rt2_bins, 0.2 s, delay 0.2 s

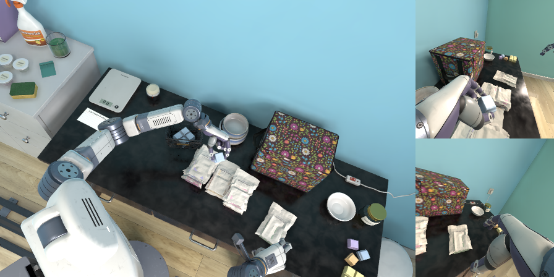R 499 -290 243, 32 16 -93, 90 -35 26, 87, tips 15 -4 124, 24 98 125, 7 98 125, -10 40 66, -21 39 60. L 591 82 209, -34 -57 -75, -87 49 2, 22, tips 14 -19 124, 15 -67 125, 6 -45 63, -10 -43 56, -22 -42 51. Base. Camera 160 -227 1290, 36 33 -88, 79 -61 9

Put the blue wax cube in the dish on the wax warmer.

0 128 128 128 128 128 128 23 128 128 128 128 128 128 128 128 128 128 128 128 128 128 128 144 136 125 133 120 139 237 128 128 128 128 128 128 128 128 128 128 128 128 128 128 128 128 128 128
